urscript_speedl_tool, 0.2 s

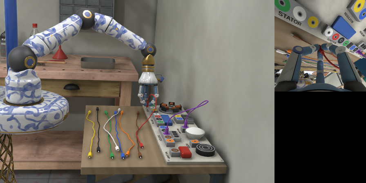R 78 485 1522, 4 97 -23, 17 -24 -96, 7, tips 0 -11 144, 10 5 144, -11 6 145. Base. Camera 562, 2 27 96, 100 -6 0

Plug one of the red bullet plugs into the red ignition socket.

speedl(in_tool([0.110, 0.133, 0.032, -0.67, -0.03, -0.07]), a=5)
rq_move(243)
set_thumb([0.000, -0.007, 0.008])
set_index([-0.006, 0.002, -0.005])
set_middle([0.005, 0.002, -0.005])
set_base([0.000, 0.000, 0.00])
